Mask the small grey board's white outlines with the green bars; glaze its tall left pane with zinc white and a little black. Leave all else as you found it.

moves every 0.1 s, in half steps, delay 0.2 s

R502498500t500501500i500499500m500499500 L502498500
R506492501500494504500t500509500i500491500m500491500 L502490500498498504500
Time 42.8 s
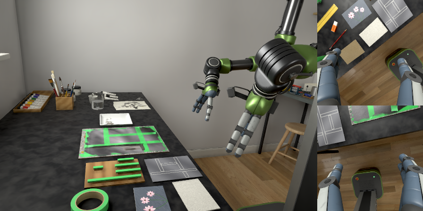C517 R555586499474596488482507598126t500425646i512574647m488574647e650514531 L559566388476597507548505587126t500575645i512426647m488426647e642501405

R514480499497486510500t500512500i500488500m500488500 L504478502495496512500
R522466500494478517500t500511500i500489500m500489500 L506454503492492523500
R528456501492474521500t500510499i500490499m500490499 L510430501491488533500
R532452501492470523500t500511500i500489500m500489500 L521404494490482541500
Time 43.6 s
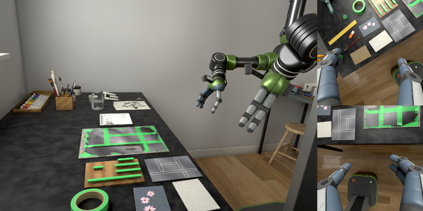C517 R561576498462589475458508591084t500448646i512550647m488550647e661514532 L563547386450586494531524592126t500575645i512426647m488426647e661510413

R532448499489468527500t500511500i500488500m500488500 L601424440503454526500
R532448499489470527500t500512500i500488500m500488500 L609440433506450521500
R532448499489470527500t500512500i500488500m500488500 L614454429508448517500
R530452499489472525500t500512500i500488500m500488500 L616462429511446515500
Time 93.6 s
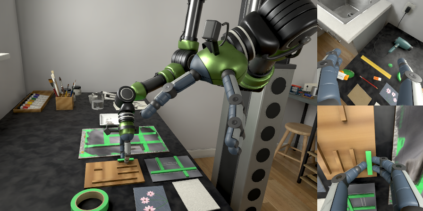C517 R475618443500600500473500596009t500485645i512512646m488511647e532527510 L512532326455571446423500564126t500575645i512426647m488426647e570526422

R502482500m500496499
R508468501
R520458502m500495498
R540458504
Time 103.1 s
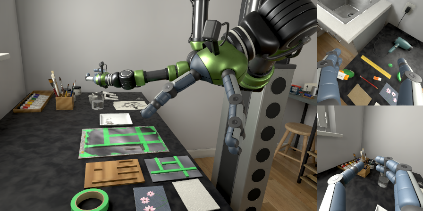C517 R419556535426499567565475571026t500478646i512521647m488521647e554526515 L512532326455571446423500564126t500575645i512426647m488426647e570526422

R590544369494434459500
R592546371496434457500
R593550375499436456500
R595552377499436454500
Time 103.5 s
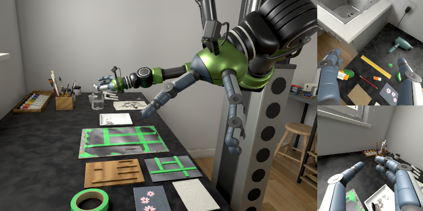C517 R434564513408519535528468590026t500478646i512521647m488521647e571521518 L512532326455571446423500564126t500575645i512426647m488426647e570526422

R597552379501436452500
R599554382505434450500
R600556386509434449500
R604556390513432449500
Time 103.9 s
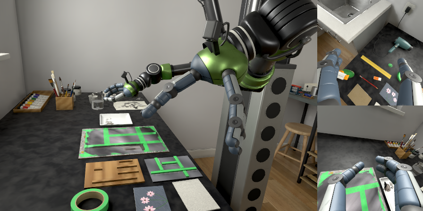C517 R450573492410543502486466593026t500478646i512521647m488521647e579518521 L512532326454571446423500564126t500575645i512426647m488426647e570526422

R606556394518432448500
R607558403521430450500
R606558409525430450500
R603556416529428455500
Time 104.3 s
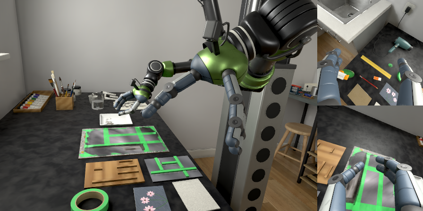C517 R467582473430567476444468576026t500478646i512521647m488521647e576519527 L512532326454571446423500564126t500575645i512426647m488426647e570526422

R601554420533428457500
R596552424536428460500
R592550425540428462500
R586548427542430466500
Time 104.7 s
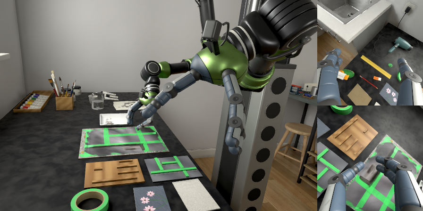C517 R485592460460586468413475542026t500478646i512521647m488521647e563523530 L512532326455571446423500564126t500575645i512426647m488426647e570526422

R582546428546430469500
R578544432547434471500
R571542437549440473500
R558544448542452480500
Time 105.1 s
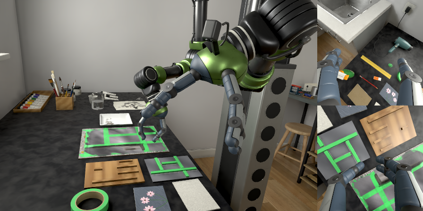C517 R500600449487597480401487500026t500478646i512521647m488521647e546527523 L512532326455571446423500564126t500575645i512426647m488426647e570526422

R542550460532464485500
R527550477517478492500
R515546490
R506530497502496498500
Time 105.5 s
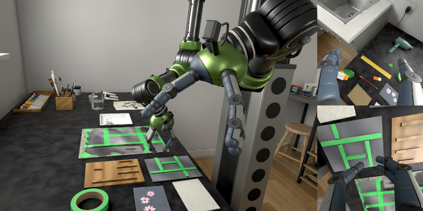C517 R508608442499600499403499475026t500478646i512521647m488521647e535527509 L512533326455571446423500564126t500575645i512426647m488426647e570526422

hold
R500504500
hold
hold
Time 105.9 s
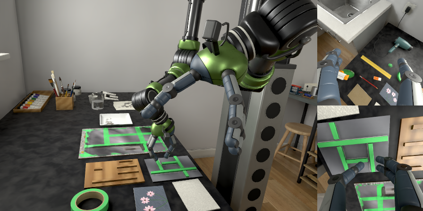C517 R509612441500600500404500474026t500478646i512521647m488521647e533527506 L512532326455571446423500564126t500575645i512426647m488426647e570526422

hold
R500504502503500488500
R496510504506502477500
R494514503507502469500
R494516501507500469500
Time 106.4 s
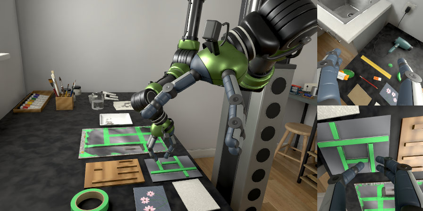C517 R508613442505600502404505474026t500478646i512521647m488521647e532527504 L512532326454571446423500564126t500575645i512426647m488426647e570526422

R496520502506500477500
R498520502
R504514502
R508508505
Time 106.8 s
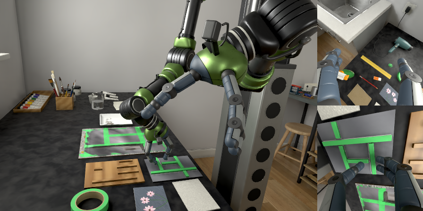C517 R508616442520598505405521475026t500478646i512521647m488521647e525525496 L512533326455571446423500564126t500575645i512426647m488426647e570526422

R510502503
R512500505
R512498503
R510500503
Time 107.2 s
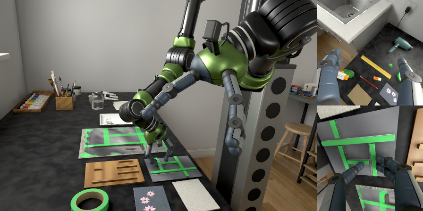C517 R509617442520598506405521475026t500478646i512521647m488521647e525525496 L512532326454571446423500564126t500575645i512426647m488426647e570526422

R508500503
hold
R500492502m500499499
R496486502498500502500
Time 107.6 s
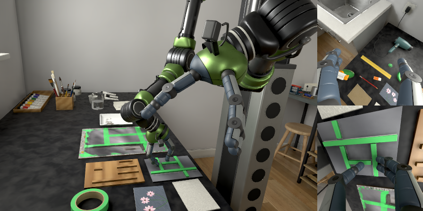C517 R510617442520598506405521475027t500478646i512521647m488522647e526525497 L512532326455571446423500564126t500575645i512426647m488426647e570526422

R496480502497500510500i500500499
R500480502494500519500
R504480502491500529500
R506484503490500533500
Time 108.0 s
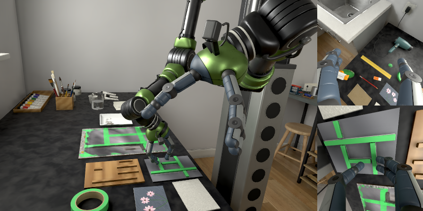C517 R509614442516599504405516475026t500478646i512521646m488521646e528526500 L512532326455571446423500564126t500575645i512426647m488426647e570526422

R506488503493500525500
R504494502496500516500i500500501
hold
hold
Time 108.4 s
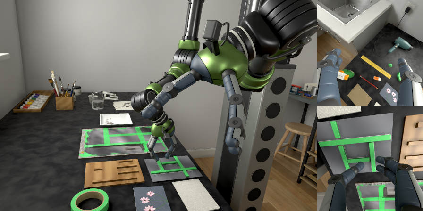C517 R510612442501600500403501474026t500478646i512521646m488521646e534527507 L512532326454571446423500564126t500575645i512426647m488426647e570526422

hold
hold
hold
R498484504t500497500i500502500m500503501
R491470509496504502500
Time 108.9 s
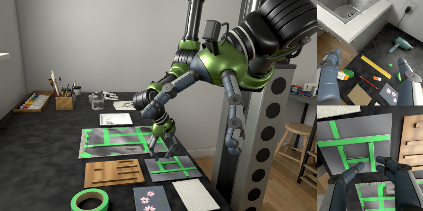C517 R509613442500600500403500474026t500478646i512521647m488521646e534527507 L512532326455571446423500564126t500575645i512426647m488426647e570526422

R480460518487514505500t500498500
R471462529477526510500
R455462542466540517500m500501500
R442460552458552522500
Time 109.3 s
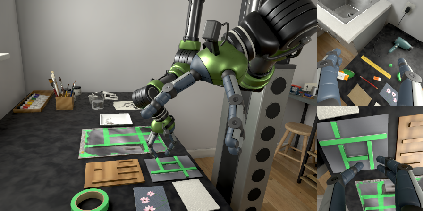C517 R507608444498600497402498478031t500475646i512523647m488523647e537528513 L512532326455571446423500564126t500575645i512426647m488426647e570526422

R429456561455560525500
R423452566455564529500
R417448568456568534500
R412446569460570536500
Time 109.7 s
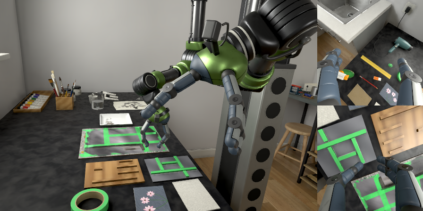C517 R497602451483596476402485509031t500475646i512523647m488524647e551526526 L512532326454571446423500564126t500575645i512426647m488426647e570526422

R406444573464570538500
R404442576466570541500
R399442582469570545500
R396440588473570547500
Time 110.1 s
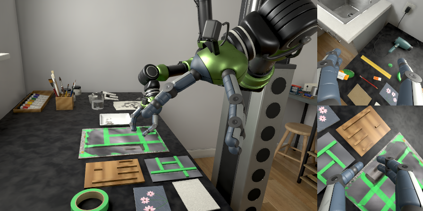C517 R482593462455583468417474549031t500475646i512523647m488524647e568521529 L512532326454571446423500564126t500575645i512426647m488426647e570526422

R394440593477568550500
R393440599480568552500
R394442606486566553500
R398444612489566551500
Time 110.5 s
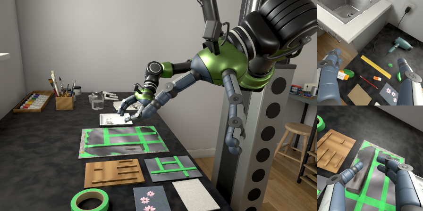C517 R464582476425563480450467580031t500475646i512523647m488524647e577518525 L512532326454571446423500564126t500575645i512426647m488426647e570526422

R401444616493564550500
R403446619495564550500
R405448621499564548500
R407450623501564546500
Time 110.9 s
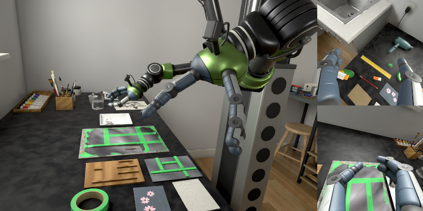C517 R447572495408539507492465593031t500475646i512523647m488524647e577519520 L512532326454571446423500564126t500575645i512426647m488426647e570526422

R409452623503564545500
R410452625506564543500
R410454627506566541500
R412454630506568537500
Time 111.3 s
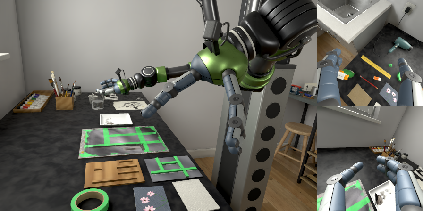C517 R432563516410514540534468588031t500475646i512523647m488524647e568523517 L512532326454571446423500564126t500575645i512426647m488426647e570526422

R414456634508570535500
R415458636509572529500
R415458636509574525500
R415456636510576521500
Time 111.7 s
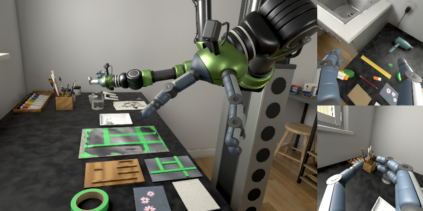C517 R418555538430495571570476567031t500475646i512523647m488524647e548527515 L512532326454571446423500564126t500575645i512426647m488426647e570526422

R418456634508578515500
R420456630509578507500
R429460617508572499500
R439464600507562493500
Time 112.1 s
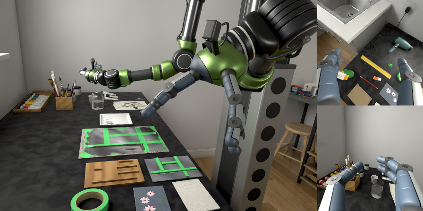C517 R405548561467484593594483530031t500475646i512523647m488524647e518525514 L512532326454571446423500564126t500575645i512426647m488426647e570526422

R454472576505548490500
R468476555503536488500
R483484532
R492490515
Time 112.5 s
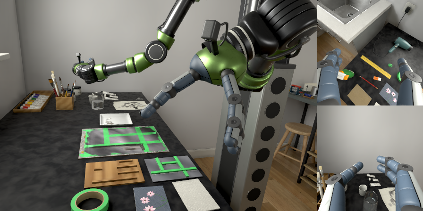C517 R396543577499479598598479496031t500475646i512523647m488524647e491515517 L512532326455571446423500564126t500575645i512426647m488426647e570526422

hold
hold
hold
hold
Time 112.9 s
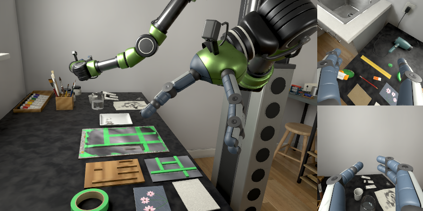C517 R395541580505479598597476490031t500475646i512523647m488524647e487513518 L512532326455571446423500564126t500575645i512426647m488426647e570526422

hold
hold
R502498498
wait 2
B499497502
B496490510
B493478521
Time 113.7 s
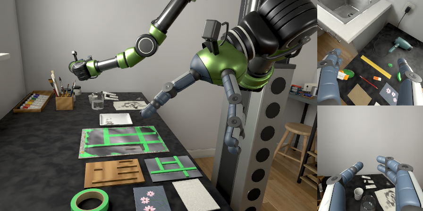C517 R394541580505479598597476490031t500475646i512523647m488524647e487513518 L512532326455571446423500564126t500575645i512426647m488426647e570526422

B489466531
B486456540
B483448547
B482442553
